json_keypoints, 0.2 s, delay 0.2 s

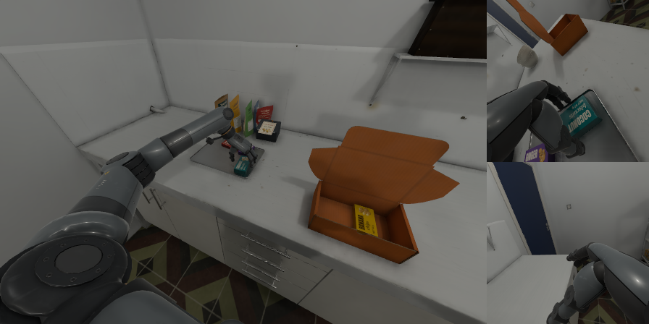R 267 -472 350, 74 -13 -66, -10 -99 9, 96, tips 17 -13 122, 29 106 123, 6 107 125, -18 107 121. L 652 278 38, 12 2 -99, -11 99 0, 76, tips 17 -1 124, 28 -94 125, 6 -92 124, -13 -41 67. Base. Head 24 40. Camera 128 35 511, 70 32 -64, 41 -91 0
{"right": {"points": [178.9, -456.1, 429.7, 273.0, -414.7, 344.9, 261.8, -529.7, 355.5], "thumb": [16.8, -12.7, 121.9], "index": [29.1, 106.0, 123.5], "middle": [5.6, 107.0, 124.6], "ring": [-18.0, 106.8, 121.1]}, "left": {"points": [637.5, 276.1, 157.2, 646.6, 325.7, 38.3, 657.0, 230.6, 37.9], "thumb": [16.6, -0.6, 123.5], "index": [27.9, -94.0, 124.8], "middle": [5.6, -91.6, 124.5], "ring": [-13.1, -40.6, 66.7]}, "base": [0.0, 0.0, 0.000], "head": [0.425, 0.690]}

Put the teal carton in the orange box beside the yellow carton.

{"right": {"points": [178.8, -456.2, 429.6, 272.9, -414.8, 344.8, 261.6, -529.7, 355.5]}, "left": {"points": [636.9, 276.0, 150.2, 647.0, 318.4, 31.3, 655.7, 237.7, 30.9], "thumb": [16.7, -9.0, 123.6], "index": [27.6, -86.4, 124.8], "middle": [5.6, -83.7, 124.5], "ring": [-13.2, -40.6, 66.8]}, "head": [0.423, 0.691]}
